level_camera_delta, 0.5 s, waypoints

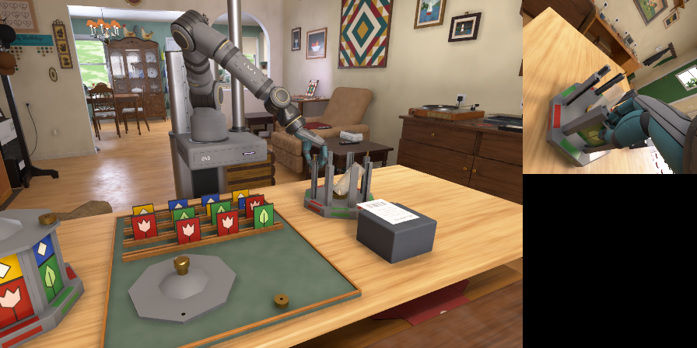R 151 264 862, 1 100 -9, 97 -3 -25, 0, tips 13 33 104, 18 45 105, 3 46 105. Base. Camera 381, -1 32 95, 100 2 0

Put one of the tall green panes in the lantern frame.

R500530500500500500505t500497500i500503500m500503500 B500500500
